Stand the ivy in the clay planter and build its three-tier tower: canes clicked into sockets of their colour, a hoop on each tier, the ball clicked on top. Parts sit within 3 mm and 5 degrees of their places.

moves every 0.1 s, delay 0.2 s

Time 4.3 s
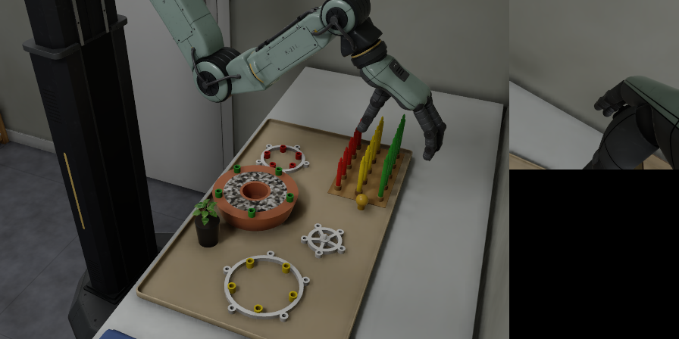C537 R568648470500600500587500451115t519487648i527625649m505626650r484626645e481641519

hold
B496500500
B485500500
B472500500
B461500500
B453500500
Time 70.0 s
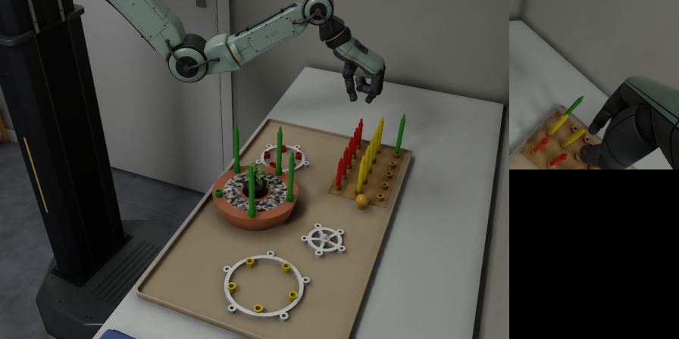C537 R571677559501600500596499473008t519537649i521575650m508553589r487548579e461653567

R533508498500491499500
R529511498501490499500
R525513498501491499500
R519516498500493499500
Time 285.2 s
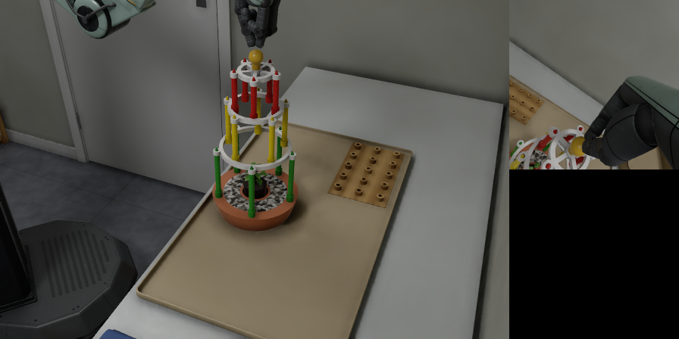C537 R500616507500600500590500457000t519546649i522562650m508553585r487549575e415616545

R501509500i501496499m500500498r500500498
R501512500t501507498i502492498m500500499r500500499
R502516499
R502520499i501491497
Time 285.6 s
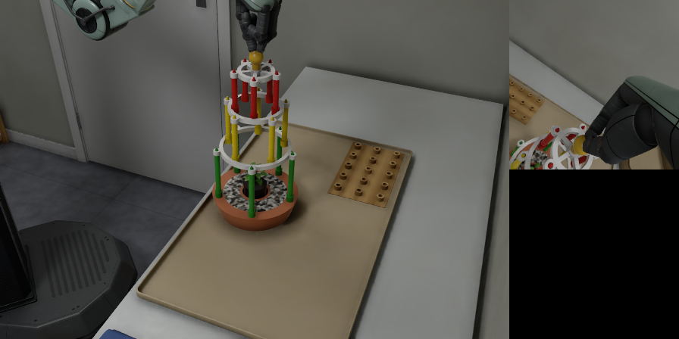C537 R500618507500600500590499457000t519548649i522563650m508553583r487549574e414617546

R502522499
R503522499
R503517499
R502509499
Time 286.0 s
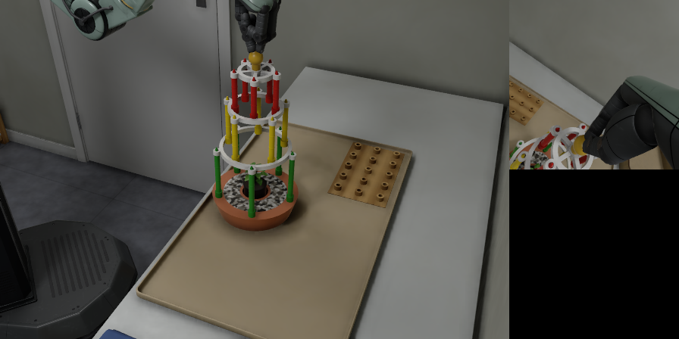C537 R500618507501600499590499457000t519547649i522561650m508553583r487549574e414618546

R501501499
R500492500
R499489500
R499491501t501509497i501493498
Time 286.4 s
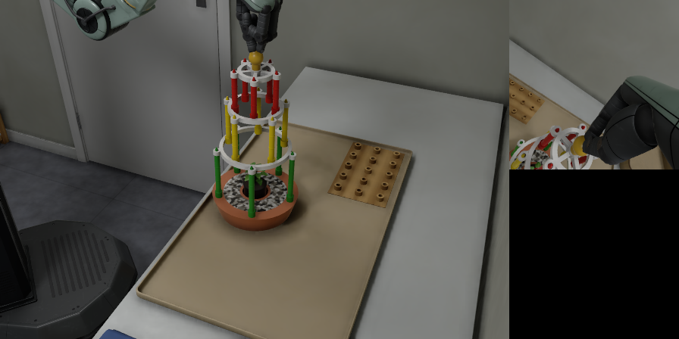C537 R501618507499600500590501457000t519547649i523561650m508553583r487549574e414617545

Rt501510497i501492497m500500499r500500499
R500500500t501508498i501494498m500500498
Rt501504499i500499500m500500501r500500501
Rt501504499i500501500m500500503r500500503
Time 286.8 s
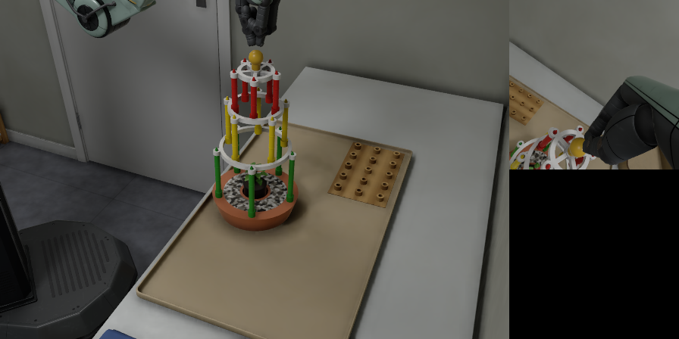C537 R500615507500600500590500457000t519547649i523560650m508553582r487549573e415615545

Ri500501500m500500505r500499504
Rt501506499i500498500m500500502r500500502
Rt501504499i500501500m500500502r500500502
Rt501505499i500499500m500500502
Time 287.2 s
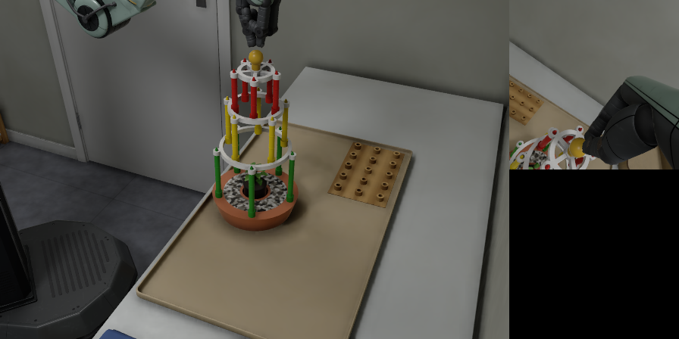C537 R501615507500600500590500457000t519546649i523561650m508552586r487549577e415615545

Rt501506498i501495498m500500501r500499500
R499496499t501504499i501496499m500500499r500500499
R496485497t500491501i499509502m500500499
R490477490t500473501i497528502m500500502r500500502
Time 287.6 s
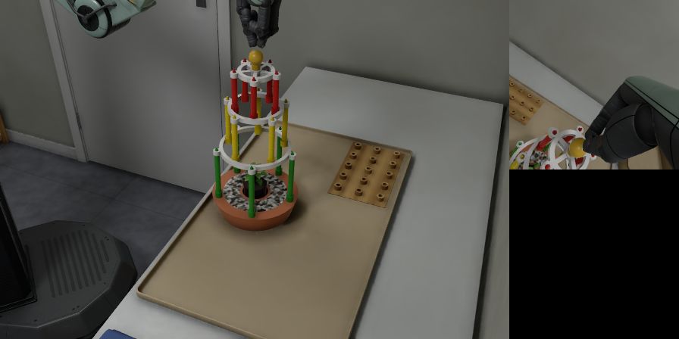C537 R501615507500600500590500457000t519548649i522563650m508552587r487549577e415615545

R479477477t500465499i497536499m500500503
R471482467r500500502
R469484465t500487499r500500501
R472485469
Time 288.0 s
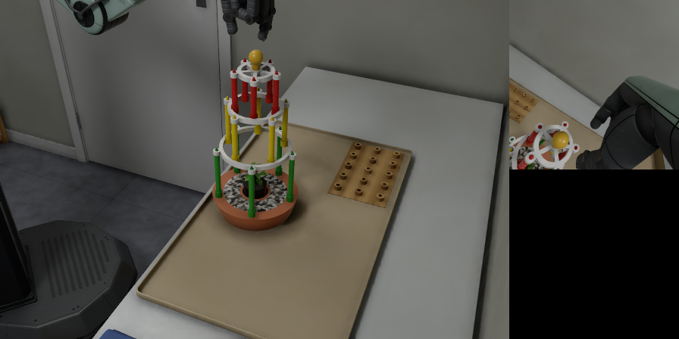C537 R494606500500600500590500457034t519520649i520594651m508552589r487549579e415612540

R479489477
R487493486
R494497494
hold
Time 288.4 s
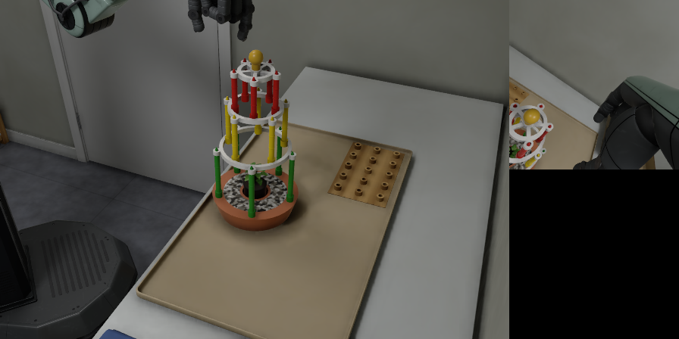C537 R483601487500600500590500457046t519512649i519601650m508552589r487549580e410609530

hold
hold
hold
hold
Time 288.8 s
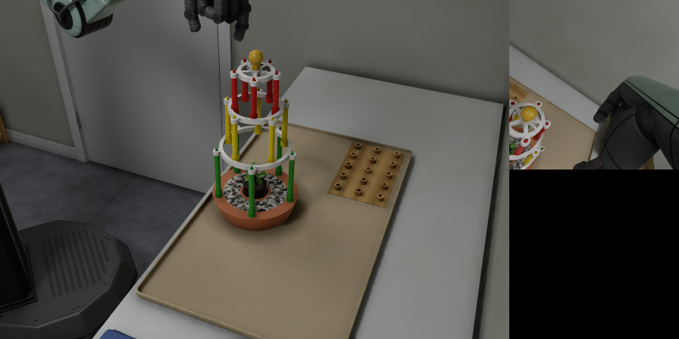C537 R482600486500600500590500457046t519512649i519601650m508552589r487549580e409608529

hold
hold
hold
hold
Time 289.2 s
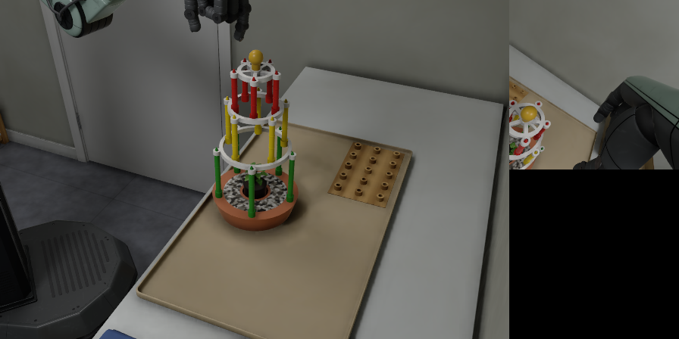C537 R482600486500600500590500457046t519512649i519601650m508552589r487549580e409608529

done
